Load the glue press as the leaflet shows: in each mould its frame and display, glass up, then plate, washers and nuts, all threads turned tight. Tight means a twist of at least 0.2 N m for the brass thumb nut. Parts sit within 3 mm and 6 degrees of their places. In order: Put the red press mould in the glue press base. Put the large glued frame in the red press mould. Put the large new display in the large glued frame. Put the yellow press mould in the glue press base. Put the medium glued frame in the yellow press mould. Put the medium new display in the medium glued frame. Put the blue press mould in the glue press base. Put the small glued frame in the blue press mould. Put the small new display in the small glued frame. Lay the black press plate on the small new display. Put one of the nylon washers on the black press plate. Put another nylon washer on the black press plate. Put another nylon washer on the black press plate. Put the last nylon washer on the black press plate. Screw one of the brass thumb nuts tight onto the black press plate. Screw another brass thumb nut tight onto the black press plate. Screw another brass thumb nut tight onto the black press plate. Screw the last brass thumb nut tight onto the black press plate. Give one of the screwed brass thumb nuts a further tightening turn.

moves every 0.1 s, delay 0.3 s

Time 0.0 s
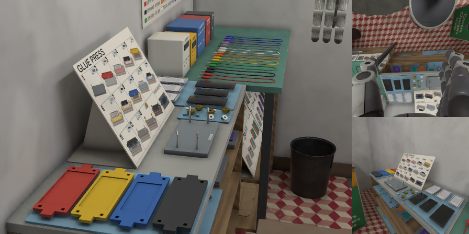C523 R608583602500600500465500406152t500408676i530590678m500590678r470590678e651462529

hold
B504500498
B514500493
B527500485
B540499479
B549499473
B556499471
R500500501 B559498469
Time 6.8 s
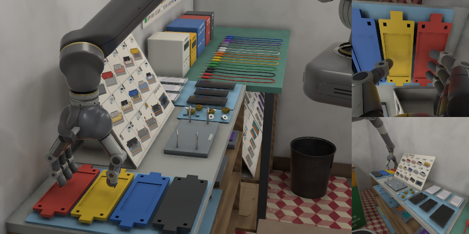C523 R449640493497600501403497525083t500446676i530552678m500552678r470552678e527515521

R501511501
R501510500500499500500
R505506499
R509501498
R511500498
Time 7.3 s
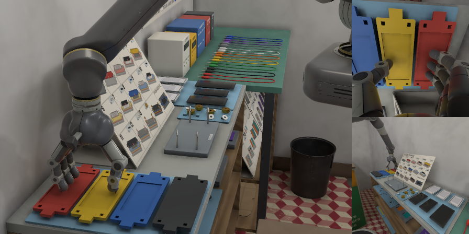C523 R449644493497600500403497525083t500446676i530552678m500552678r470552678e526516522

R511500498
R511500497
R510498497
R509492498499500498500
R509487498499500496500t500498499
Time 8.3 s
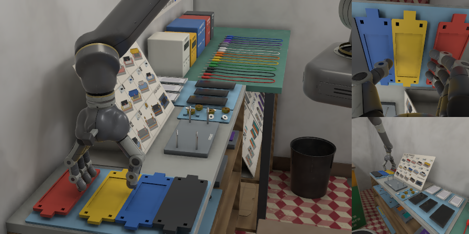C523 R461640490504600499403505524083t500445676i530552678m500552678r470552678e530510522

hold
R500500500500500499500
hold
hold
Rt500496500i500505500m500505500r500505500
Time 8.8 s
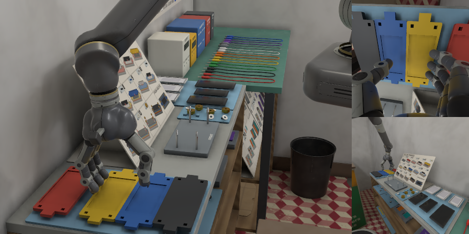C523 R467639488512599497404513524084t500445676i530552678m500552678r470552678e529510523

R500500501t500488500i500513500m500513500r500513500
Rt500481500i500520500m500520500r500520500
Rt500480500i500518500m500518500r500518500
Rt500489500i500512500m500512500r500512500
Rt500492499
hold
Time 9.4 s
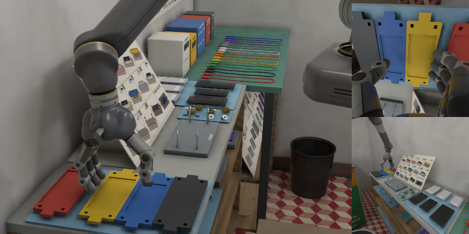C523 R467639489513599497404513524105t500436676i530564678m500564679r470564679e529510523

hold
Rt500498500
hold
hold
hold
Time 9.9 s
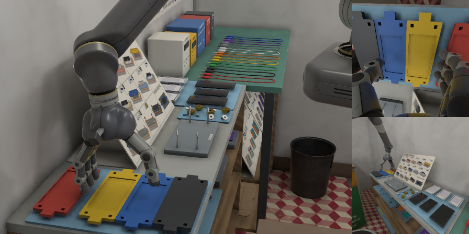C523 R467639489513599497404513524130t500423676i530575679m500576679r470576679e529510523

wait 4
R500507500
R499514500
R500515501
R501512500
R504508499
R507504498
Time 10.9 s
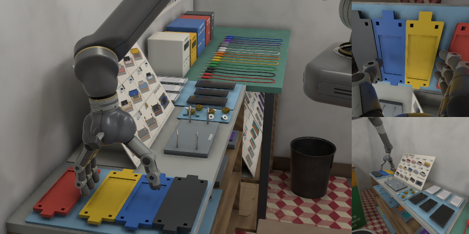C523 R467643489513599497404513524131t500421676i530575679m500576679r470576679e528512523

R510504498
R511503498i500499500m500498500r500498500
R512503497i500497500
R513503497m500495501r500495501
Ri500494501m500494501r500494501
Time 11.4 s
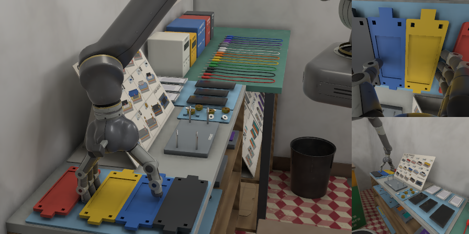C523 R468646488511599497404512524134t500421676i530579678m500579678r470579678e528512522

R507502498i500492502m500492502r500492502
Ri500492502m500492502r500492502
Ri500491502m500491502r500492502
Ri500491502m500491502r500491502
R507503498i500491502m500491502
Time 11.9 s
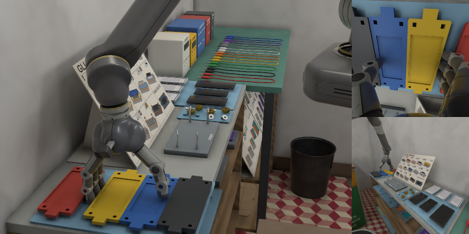C523 R471646488511599497404511524135t500422676i530580677m500580677r470580677e529510522

R510503497r500492502
R512503497i500491502m500491502r500492502
R513503496r500491502
R512503496m500490502
R510503497i500490503r500490502
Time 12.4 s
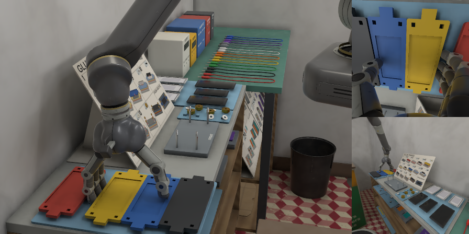C523 R472646488510599497404511524133t500421676i530578677m500578677r470578678e530510522

hold
Ri500489503m500489502r500489502
hold
R510503497i500488502m500489502r500489502
R513503497m500489502
R513503496m500488502r500489502
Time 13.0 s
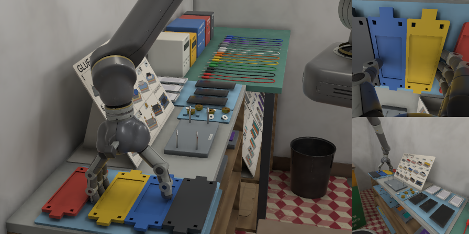C523 R473646487510599497403510524133t500422676i530578678m500578678r470578678e530509521

Ri500489502m500489502
Rr500490502
Rm500490502
hold
R505502498r500491502
R501502499m500491502
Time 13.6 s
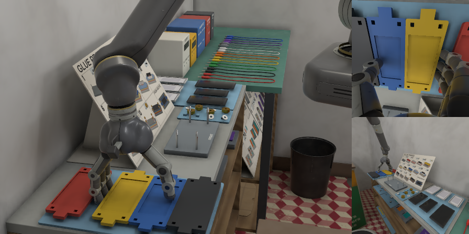C523 R475646487510599497404510524130t500422676i530576678m500575678r470576678e531508521

R499501500
R499501500
R500500499i500495501m500496501r500496501
R502497499i500498501m500498501r500498501
R502492499i500499500m500499500r500499500
R502486499i500499500m500501500r500501500
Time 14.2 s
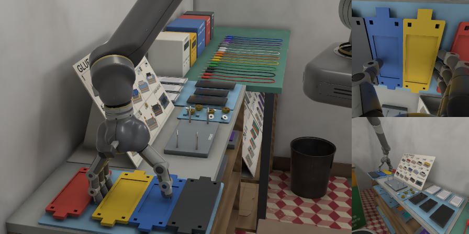C523 R473646487511599497404511524125t500422676i530571679m500570679r470571679e530509521

R501488500i500502499m500503499r500503499
R500495500500500500500i500505499m500505499r500505499
Ri500506499m500505499r500505499
hold
Rt500502499i500501499m500501499r500501499
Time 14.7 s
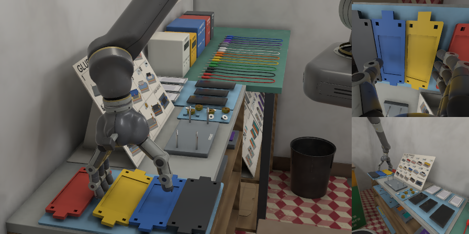C523 R474641487512599497404513524126t500422676i530570679m500571679r470571679e531507522

R494500502t500512500i500491500m500492500r500492500
R483500505500500502500t500513500i500489500m500489500r500489500
R470500509501500503500i500488500m500488500r500489500
R459500511502500505500t500506500i500489500m500489500r500489500
R454500511501500506500t500504500i500489500m500489500r500489500
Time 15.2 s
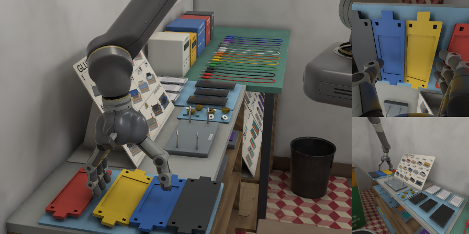C523 R473641487512599497404513524125t500425676i530573678m500573678r470573678e531507522

R455500512501500506500t500505500i500495500m500490500r500490500
R463500511501500506500t500507500i500495500m500496500r500496500
R474500507501500504500t500509500i500496500m500497500r500496500
R485499503t500499500i500498500r500498500
R494500501t500506500i500495500m500493500r500494500
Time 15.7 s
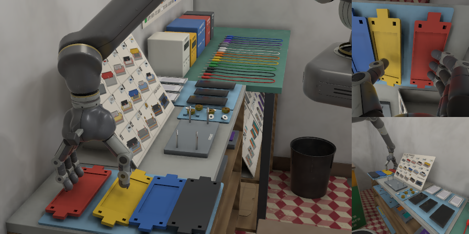C523 R451641493504600499403504524096t500436676i530556678m500555678r470556678e525517522

R499500501500500501500t500503500i500499500m500499500r500499500
Rt500504500i500499500
Rt500503500i500498500m500500499r500499500
Rt500502500i500501500m500501500r500501500
R500501500500500501500i500501500
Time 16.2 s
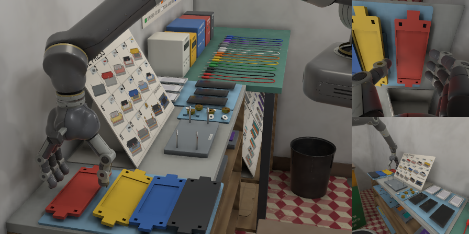C523 R443641495501600500403501524084t500443676i530552678m500550678r470550678e523522522

R499506499i500501500
R498511499500501502500
R499512500
R500510500
R500509500
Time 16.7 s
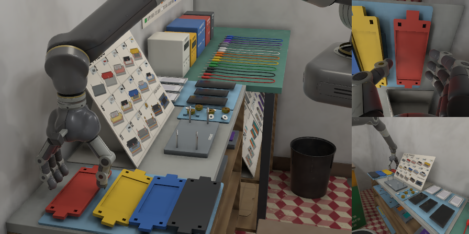C523 R443643495499600500403499524083t500445676i530552678m500552678r470552678e523522522

R500509500
hold
hold
Rt500505500i500495500m500495500r500495500
Rt500512500i500488500m500488500r500488500
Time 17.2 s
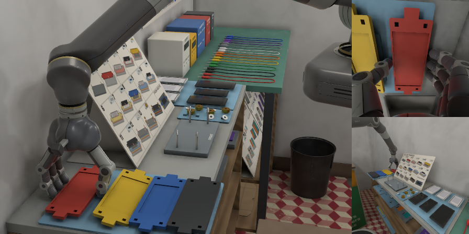C523 R442648495499600500403499525083t500445676i530552678m500552678r470552678e522525521

Ri500488500m500488500r500488500
Rt500501500i500499500m500500499r500500499
Rt500509499i500499499m500499499r500498499
Rt500517498i500495499m500495499r500494499
Rt500523497i500491499m500490499r500490499
Ri500490499
